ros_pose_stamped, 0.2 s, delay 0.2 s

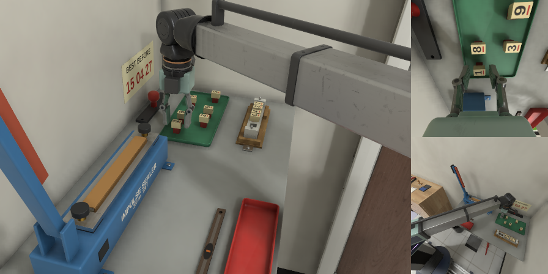R 577 716 891, 0 0 -100, 3 -100 0, 40. Base. Camera -166 467 1345, 82 19 -54, 26 -97 4
pose: {position: {x: 0.5767, y: 0.7156, z: 0.8906}, orientation: {x: 1.000, y: 0.013, z: -0.002, w: 0.001}}
gripper: {position: 0.0403}
base: {forward: 0.0000, left: 0.0000, turn_left: 0.000}

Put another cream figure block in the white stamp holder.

pose: {position: {x: 0.5766, y: 0.7156, z: 0.8907}, orientation: {x: 1.000, y: 0.013, z: -0.002, w: 0.001}}
gripper: {position: 0.0202}
